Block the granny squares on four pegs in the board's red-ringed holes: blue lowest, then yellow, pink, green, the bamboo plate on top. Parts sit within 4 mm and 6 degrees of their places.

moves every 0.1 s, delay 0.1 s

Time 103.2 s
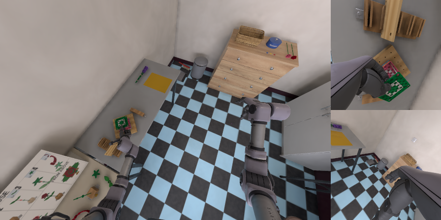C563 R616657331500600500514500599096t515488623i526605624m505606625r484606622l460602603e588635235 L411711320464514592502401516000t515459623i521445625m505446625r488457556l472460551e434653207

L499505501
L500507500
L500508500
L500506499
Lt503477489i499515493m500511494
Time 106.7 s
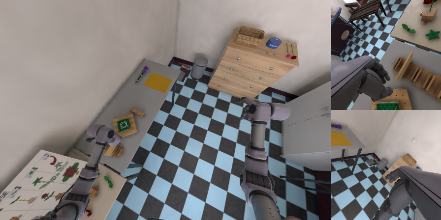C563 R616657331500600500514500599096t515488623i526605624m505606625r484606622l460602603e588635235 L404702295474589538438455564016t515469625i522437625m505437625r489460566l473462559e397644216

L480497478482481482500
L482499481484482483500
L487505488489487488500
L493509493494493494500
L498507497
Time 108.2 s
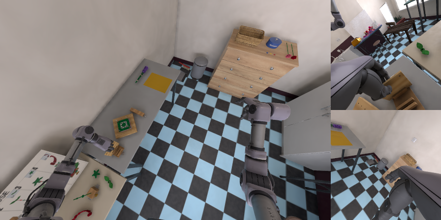C563 R616657331500600500514500599096t515488623i526605624m505606625r484606622l460602603e588635235 L394710281500600500411501546008t516463623i522439625m505440625r489460565l473462559e381634221

Li500502501m500503501r500500501l500500501
Lt500497500i500504500m500505500
Lt500495500i499506500m500506500
Lm500505500
Lt500501500i499506500m500500499
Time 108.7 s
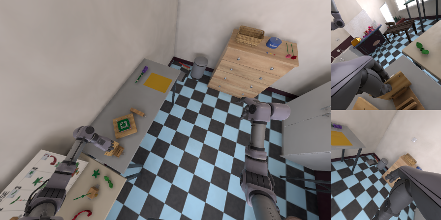C563 R616657331500600500514500599096t515488623i526605624m505606625r484606622l460602603e588635235 L394710281500600500411500546002t515462625i521444626m505445626r489460566l473462560e382634221

Lt501492497i500504498m500504497
Lt502481493i499509496m500509495r500500497l500500498
Lt503472488i499513494m500514494
Lt504471487i499514494m500514494r500500497l500500497
Lm500514493r500500497
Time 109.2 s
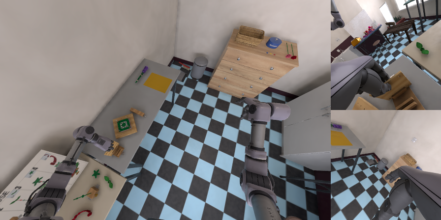C563 R616657331500600500514500599096t515488623i526605624m505606625r484606622l460602603e588635235 L394710281500600500411500546000t515460624i521446625m505446625r489460563l473462558e382634221

Lr500500497l500500498
Lr500500497l500500498
Lr500500497l500500498
L500498500
L500489500r500499497l500499498
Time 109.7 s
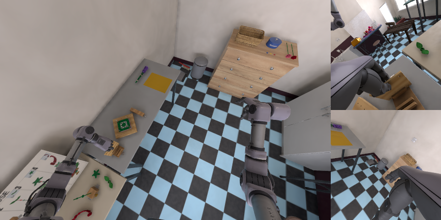C563 R616657331500600500514500599096t515488623i526605624m505606625r484606622l460602603e588635235 L394710281500600500411500546000t515460624i521446625m505446625r489460559l473462555e382634221

L500479501501500501500
L501472504503502503500
L504470508507504506500r500499499l500499498
L509475514512508512500
L512481518517511517500
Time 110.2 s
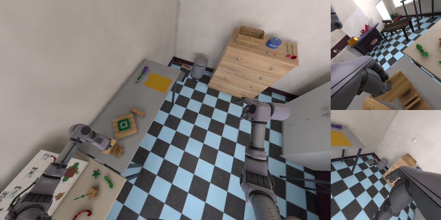C563 R616657331500600500514500599096t515488623i526605624m505606625r484606622l460602603e588635235 L395698283493600507414491550000t515460624i521445625m505446625r488458556l473461552e375628218

L515485521520512519500
L513486522521512520500
L512489523521512520500
L513494523521512520500
L513499522521511520500
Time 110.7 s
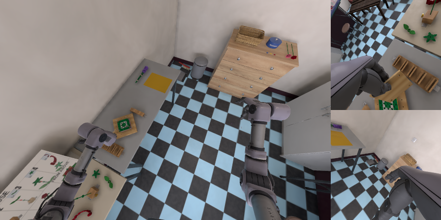C563 R616657331500600500514500599096t515488623i526605624m505606625r484606622l460602603e588635235 L401690297467582547437444554000t515460624i521445625m505446625r488458556l472461551e390640212

L512503522521511521500
L511509523521512522500
L511513523520513521500
L510517522520512521500
L510519522520512521500
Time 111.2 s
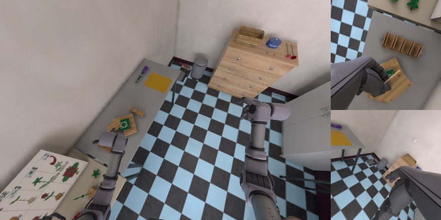C563 R616657331500600500514500599096t515488623i526605624m505606625r484606622l460602603e588635235 L406692310457544579474410535000t515460624i521445625m505446625r488458556l472461551e424652205

L511520520519512519500
L509518517517511517500
L506516511511508511500
L505515506505504505500
L502509502502502501500
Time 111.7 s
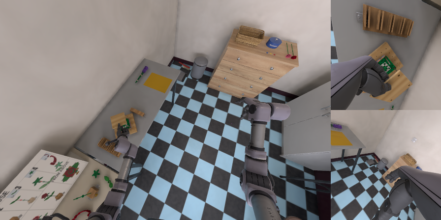C563 R616657331500600500514500599096t515488623i526605624m505606625r484606622l460602603e588635235 L411699320464508593505401510000t515460624i521445625m505446625r488458556l472461551e434652202

hold
hold
L500501500
hold
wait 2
L499515499497501499500
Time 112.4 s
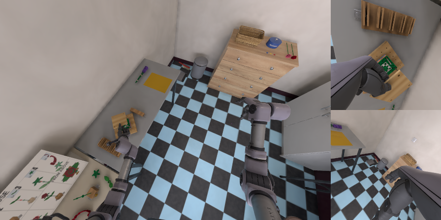C563 R616657331500600500514500599096t515488623i526605624m505606625r484606622l460602603e588635235 L411701320465507594505401509000t515460624i521445625m505446625r488458556l472461551e434653202

L499529498495502499500
L499526498
L500514499499501500500
L500507500
L500505500
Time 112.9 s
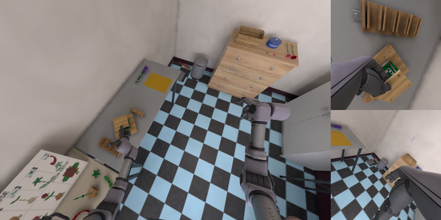C563 R616657331500600500514500599096t515488623i526605624m505606625r484606622l460602603e588635235 L411710319467511594505401513000t515460624i521445625m505447625r488458556l472461551e433653205

L500504501
L499503502
L499504501
L500505500
L501507500
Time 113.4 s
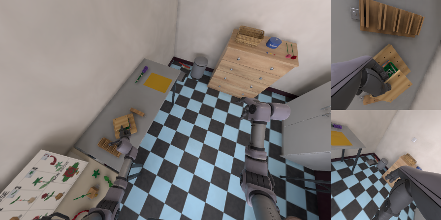C563 R616657331500600500514500599096t515488623i526605624m505606625r484606622l460602603e588635235 L411712320468511594505401514000t515460624i521445625m505447625r488458556l472461551e433653206

L500508500
L500505500
hold
hold
hold
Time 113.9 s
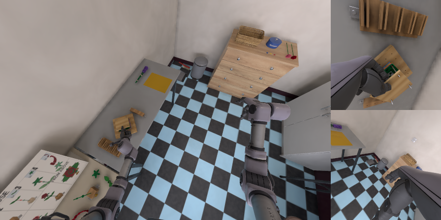C563 R616657331500600500514500599096t515488623i526605624m505606625r484606622l460602603e588635235 L411715320468511594505401514000t515460624i521445625m505447625r488458556l472461551e433653207

L500501501498500499500
L500502502497500498500
L500501502497500498500i499515493m500512493r500499500l500499499
L500500500496500499500t503479491i499511495m500510495
L500500499494500498500t501493498i500504499m500503499l500499500
